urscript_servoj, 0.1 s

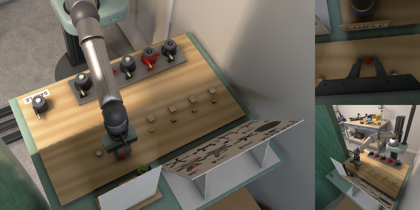R joints 17 64 12 42 -10 61 -9, 789 -162 825, 24 0 -97, -1 -100 0, 33. Torso joints 422. Camera 1214 -358 1988, -41 30 -86, 49 87 7
servoj([0.3029, 1.1245, 0.2163, 0.7338, -0.1666, 1.0611, -0.1589])
rq_move(178)
set_torso([0.422])

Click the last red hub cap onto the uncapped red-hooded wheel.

servoj([0.3068, 1.1143, 0.2186, 0.7530, -0.1648, 1.0443, -0.1593])
rq_move(239)
